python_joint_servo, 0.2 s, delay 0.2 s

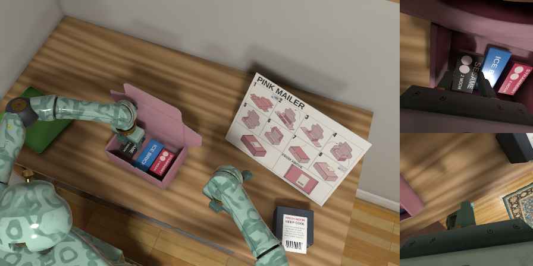R joints 123 68 -106 123 135 -109 104, 414 -305 981, -2 0 -100, -26 -97 1, 0. L joints 101 22 -103 88 119 -93 89, 527 89 868, -1 0 -100, -8 -100 0, 49. Torso joints 264. Base. Camera 107 -379 2100, 41 19 -89, 42 -91 0
right.servo_j([2.139, 1.185, -1.849, 2.144, 2.356, -1.909, 1.811])
right.gripper.move(0.000)
left.servo_j([1.765, 0.386, -1.790, 1.535, 2.084, -1.628, 1.548])
left.gripper.move(0.049)
torso.move(0.264)
base.move(0.000, 0.000, 0.000)

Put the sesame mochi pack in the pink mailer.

left.servo_j([1.726, 0.379, -1.797, 1.519, 2.036, -1.596, 1.534])
left.gripper.move(0.064)
